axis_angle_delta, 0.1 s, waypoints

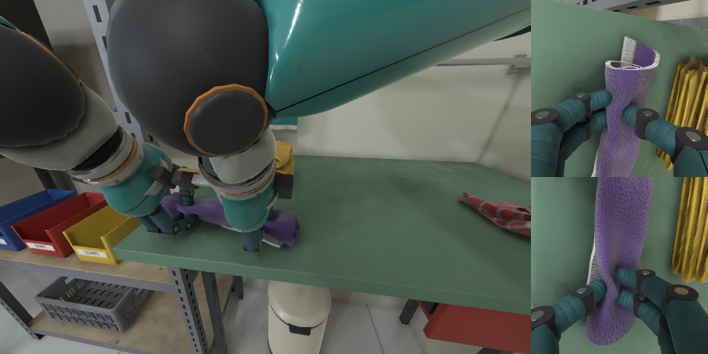R 442 7 898, 62 -9 -78, 78 -10 62, 7, tips 0 -20 145, 12 5 146, -12 3 147. L 471 140 895, 61 -11 -78, 77 -12 62, 9, tips 0 10 143, 12 -15 146, -12 -16 146. Base. Head 0 24. Camera 201 0 1074, 91 0 -41, 0 -100 0

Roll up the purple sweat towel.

right position: -1.1 0.2 -0.9; rotation: -0.84 0.39 0.37 0.3; gripper: 0.2; thumb: 0.0 0.4 -0.1; index: 0.0 0.4 0.0; middle: 0.0 0.5 -0.1
left position: -0.9 0.2 -0.5; rotation: -0.31 0.37 0.88 0.1; gripper: 0.7; thumb: 0.0 0.3 0.1; index: 0.0 0.0 0.0; middle: 0.0 0.2 -0.1
base: 0.0 0.1 0.1
head: 0.0 -0.7
